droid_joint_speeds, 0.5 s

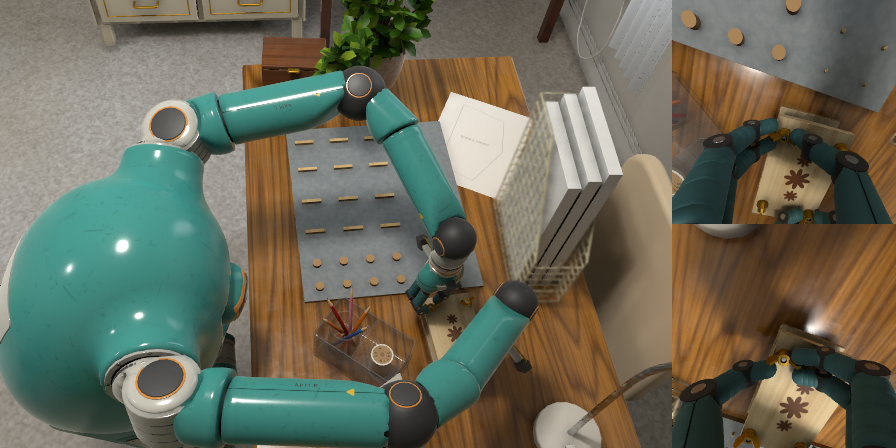R joints 116 39 -95 63 -76 75 17, 623 -96 56, 0 0 -100, -87 -49 0, 14, tips 0 -16 130, 12 15 130, -12 15 131. L joints 124 38 -101 82 -73 70 83, 539 21 74, -1 0 -100, 95 30 -1, 14, tips 0 16 145, 12 -14 147, -12 -15 147. Torso joints 396. Base. Camera 242 -558 1271, 9 54 -84, 99 -9 5

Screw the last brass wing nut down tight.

[0.05, -0.04, -0.10, -0.08, 0.10, -0.04, 1.99, 0.88, 0.000, 0.000, 0.000, 0.000, 0.000, 0.000, 0.000, 0.000, 0.000, -0.10, -0.01, 0.16, -0.07, -0.09, 0.12, -2.07, 0.89, 0.000, 0.000, 0.000, 0.000, 0.000, 0.000, 0.000, 0.000, 0.000, -0.001, 0.000, 0.000, 0.000]
